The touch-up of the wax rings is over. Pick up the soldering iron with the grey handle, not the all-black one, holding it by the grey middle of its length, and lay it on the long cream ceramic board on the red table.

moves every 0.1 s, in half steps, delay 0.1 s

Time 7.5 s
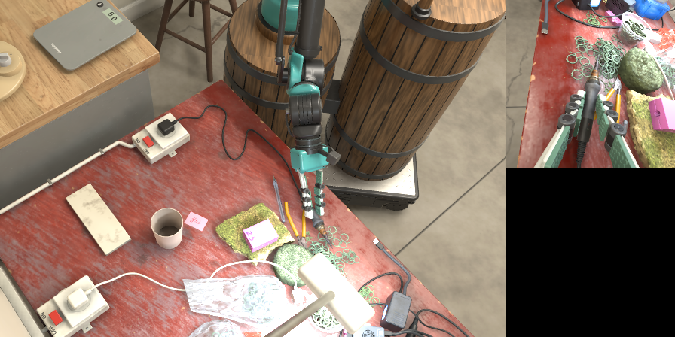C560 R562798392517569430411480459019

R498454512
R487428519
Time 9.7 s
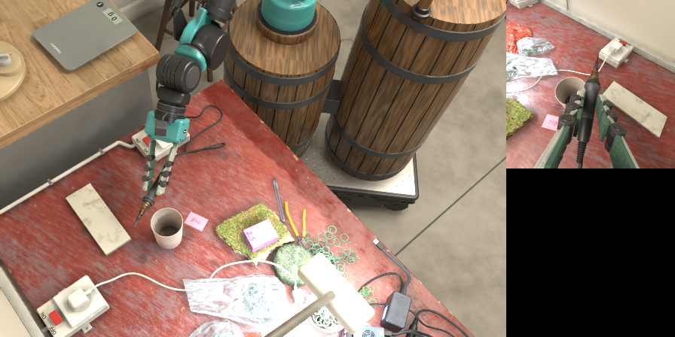C560 R460767388479568430408511538019

R396530491499518496500
R406542492499512496500
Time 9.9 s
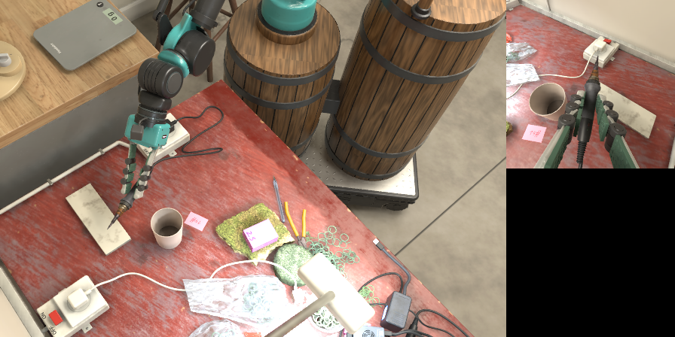C560 R448770386476568431411513544019

R418550494501506498500
R444546496500504500500
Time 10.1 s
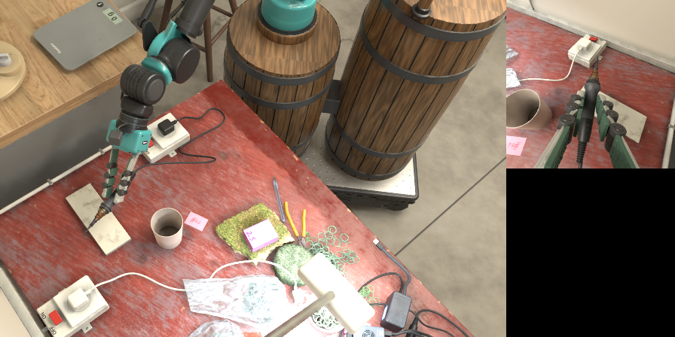C560 R438776385475569432413515547019

R471536499
R489518501
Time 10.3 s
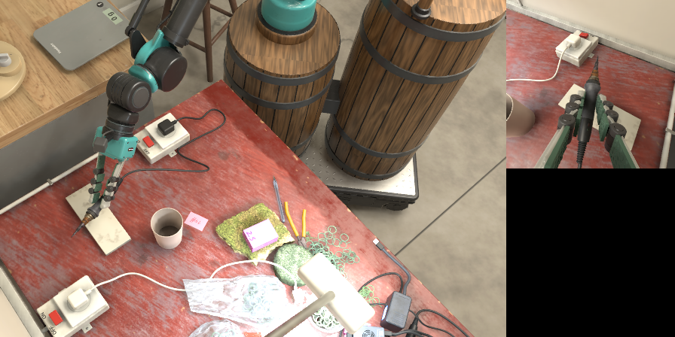C560 R433780385474569432413515548019

hold
hold
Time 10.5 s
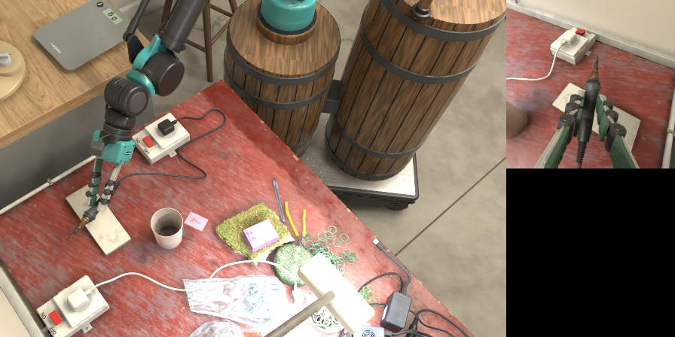C560 R432783384474569432414514548019

hold
hold
hold
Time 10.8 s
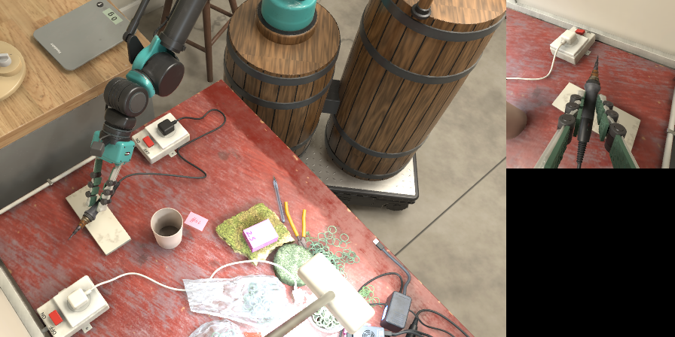C560 R432782385474569432414514548019

hold
R504494501
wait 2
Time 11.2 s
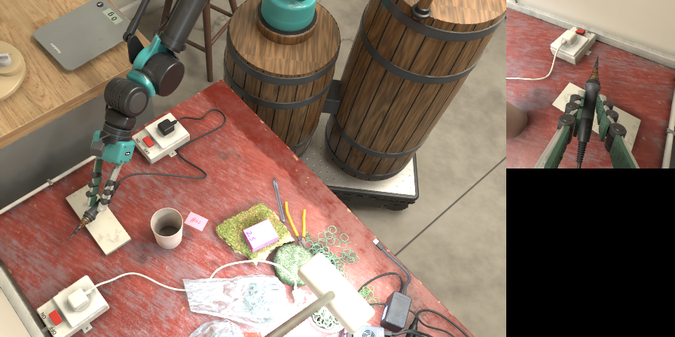C560 R432782384474569432414514548019

hold
R501512503
R501528504499498502500
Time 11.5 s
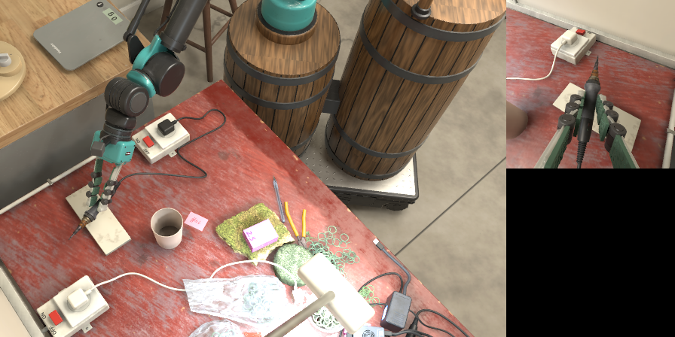C560 R432782384474569432414514548019

R501542504
R503546505
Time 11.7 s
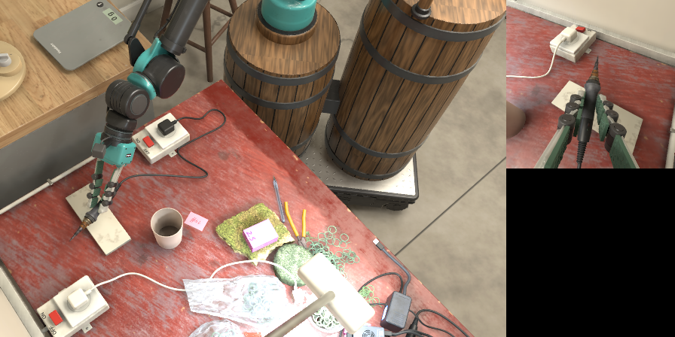C560 R432786385473568432413514548019

R503540503500500500500
R501528503
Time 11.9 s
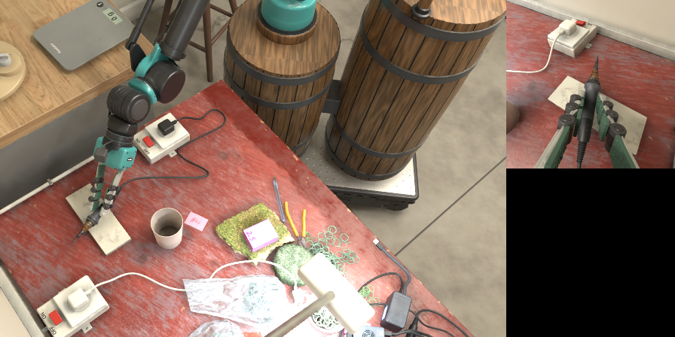C560 R432792385473568432413514547019

R501518503
R501510503
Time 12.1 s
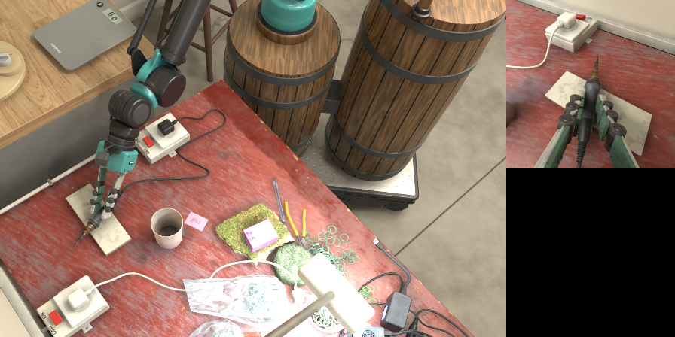C560 R432795385473568432413514547019

R502504501
hold
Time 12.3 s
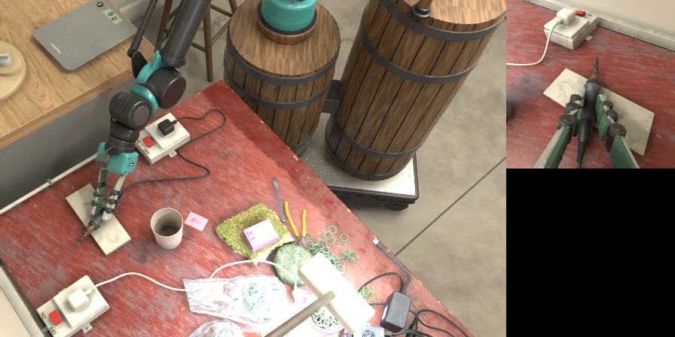C560 R432796385473568432413514548019

hold
R502496501
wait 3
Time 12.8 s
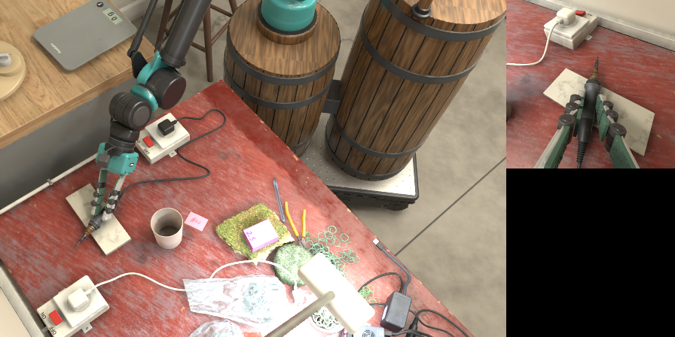C560 R432796385473568432413514548019

R501496503500500500521
hold
hold
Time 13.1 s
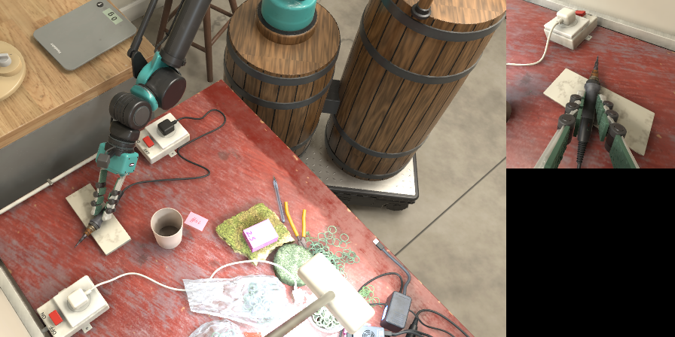C560 R432796385473568432413514548022

hold
hold
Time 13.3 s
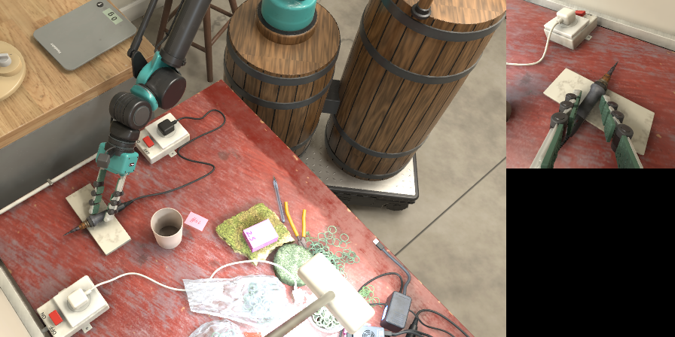C560 R432796385473568432413514548040

hold
R501490503
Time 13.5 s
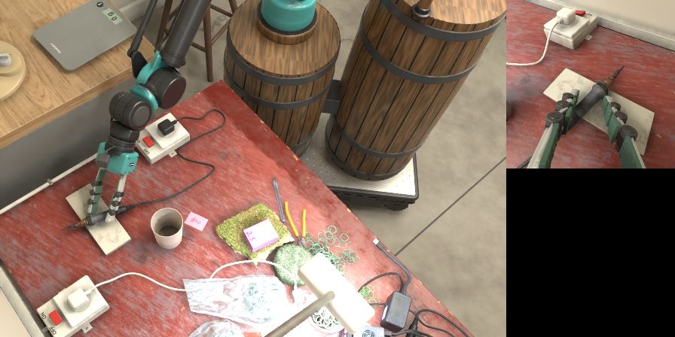C560 R432796385473568432413514548040

R501474509
R504450520500500500530
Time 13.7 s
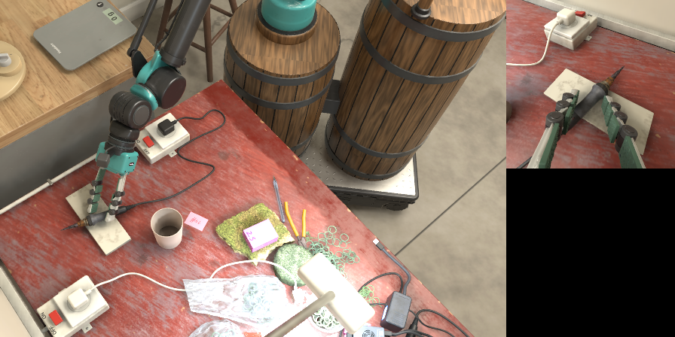C560 R432794386473568432413514548040

R509424537
R515410549
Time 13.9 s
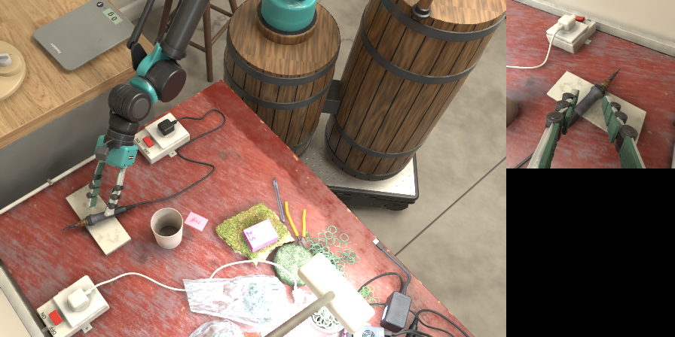C560 R433787389474569432413514548042

R519408557
R519420552
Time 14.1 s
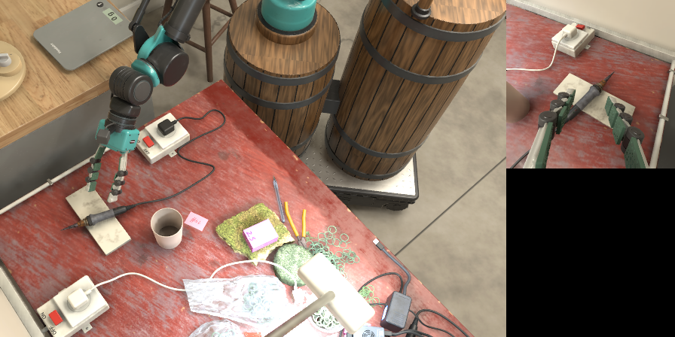C560 R435777395474569432413514548065

R513440542
R510462527
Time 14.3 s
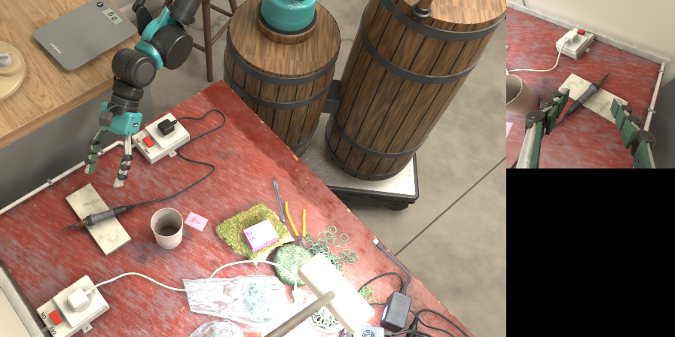C560 R436771400474569432413514548070

R506480513
hold
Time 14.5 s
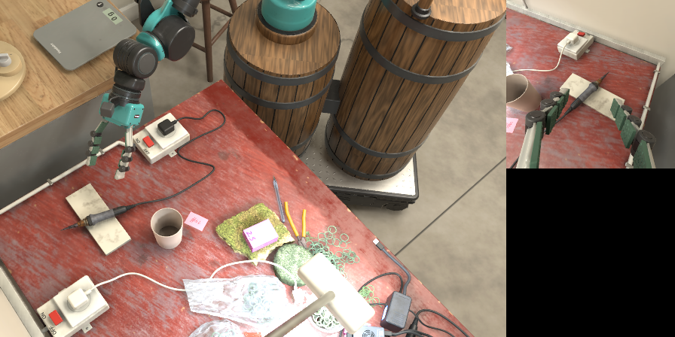C560 R437769401474568432413514548070

hold
hold
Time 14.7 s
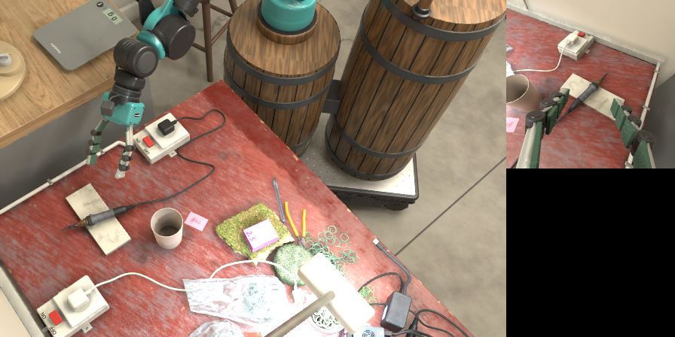C560 R437769401473568432413514548070

hold
hold
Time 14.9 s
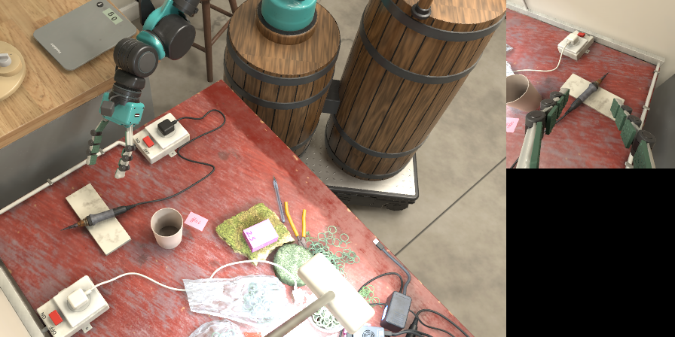C560 R437769401473568432413514548070

hold
hold
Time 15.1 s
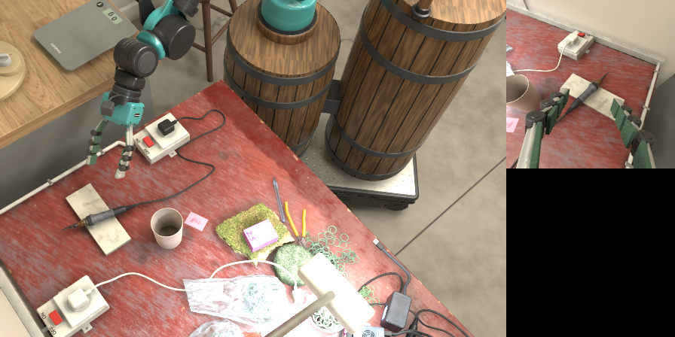C560 R437769401473568432413514548070

hold
hold
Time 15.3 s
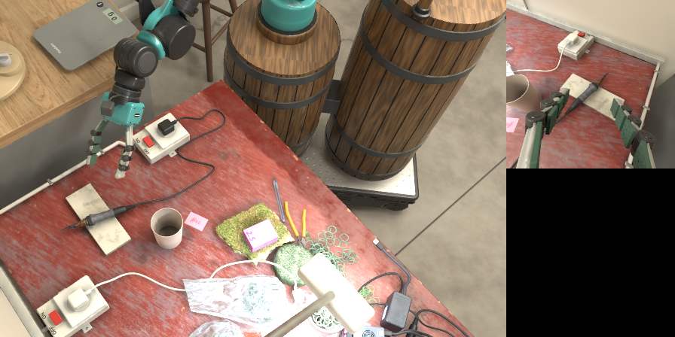C560 R437769401473568432413514548070

done
